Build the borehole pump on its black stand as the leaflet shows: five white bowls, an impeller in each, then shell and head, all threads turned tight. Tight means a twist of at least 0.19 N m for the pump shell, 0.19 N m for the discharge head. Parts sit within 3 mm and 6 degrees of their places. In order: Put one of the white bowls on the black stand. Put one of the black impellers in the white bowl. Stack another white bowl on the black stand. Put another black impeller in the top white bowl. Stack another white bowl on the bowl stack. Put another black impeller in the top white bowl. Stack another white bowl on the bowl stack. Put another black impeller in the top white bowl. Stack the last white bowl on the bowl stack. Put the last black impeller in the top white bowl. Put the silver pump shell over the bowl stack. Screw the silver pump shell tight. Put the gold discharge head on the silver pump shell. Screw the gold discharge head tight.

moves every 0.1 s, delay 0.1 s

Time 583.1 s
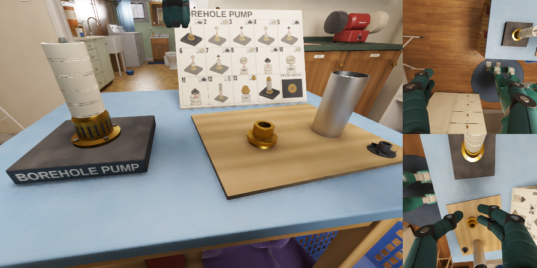C531 R500493319500600502492498600026t500479645i512522646m488521646e573433304 L367426269500600501599500514126t500575645i512426647m488426647e387405207 E492531

R564501498499503499500t500498501e557499483
R564500498499503499500e557500478
R564501498499503499500e554502474
R563498499500503500500e553502468
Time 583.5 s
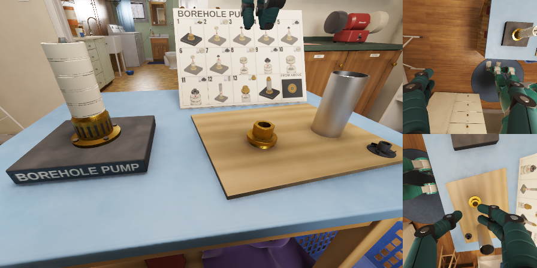C531 R528493318501600501496499600027t500477646i512522647m488522647e599433294 L367426269500600501599500514126t500575645i512426647m488426647e387405207 E492531

R563501498499504500500e549504465
R563500498499504499500
R563500499500504499500
R563503499500504500500
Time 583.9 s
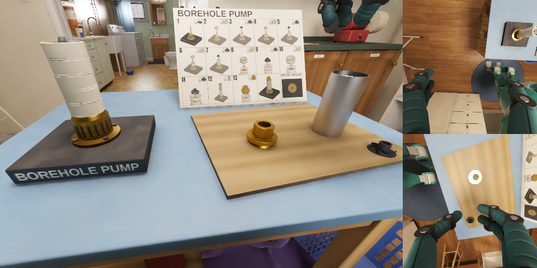C531 R556493317500600501502499600028t500477646i512522647m488522647e619435277 L367426269500600501599500514126t500575645i512426647m488426647e387405207 E492531

R561510498500503500500
R558519498500503499500
R548534499499503499500
R536547500499503500500
